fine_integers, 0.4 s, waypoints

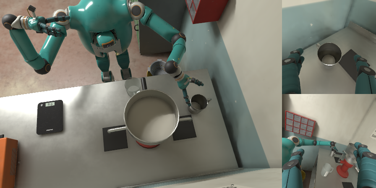R 283 -145 530, 16 98 -7, 91 -12 39, 126, tips 0 -75 146, 12 74 147, -12 74 147. L 599 493 188, 50 59 -63, 76 -65 1, 126, tips 0 75 145, 12 -74 147, -12 -74 147. Camera 964 133 1252, -36 4 -93, 15 99 -1
28280,-14542,52965,-11823,-15059,-15652,12610,0,-7487,14559,1151,7361,14675,-1152,7361,14675,59884,49304,18824,-23175,-10765,-11047,12610,0,7514,14545,1151,-7406,14654,-1151,-7406,14654

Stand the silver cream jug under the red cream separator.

28266,-14552,52951,-11820,-15057,-15654,12610,0,-7487,14560,1151,7360,14675,-1152,7360,14675,61591,50874,13678,-23332,-10821,-10816,12610,0,7515,14544,1151,-7410,14652,-1151,-7410,14652
